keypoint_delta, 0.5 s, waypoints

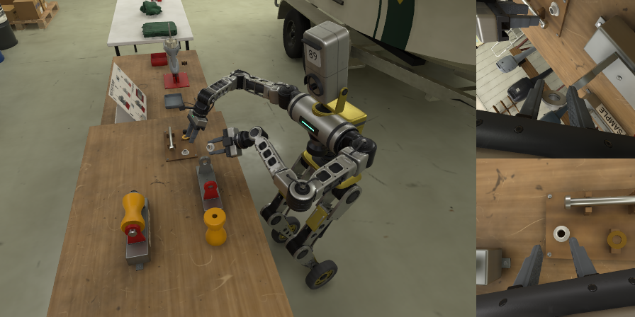R -216 861 1140, -39 90 -21, -43 2 90, 40. L -101 787 975, -87 44 22, 15 66 -74, 34. Base. Camera 961, 0 65 76, 100 -1 0

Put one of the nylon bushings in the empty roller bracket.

R495538499487498506493496508 L499487481515510490512551432 B500500500
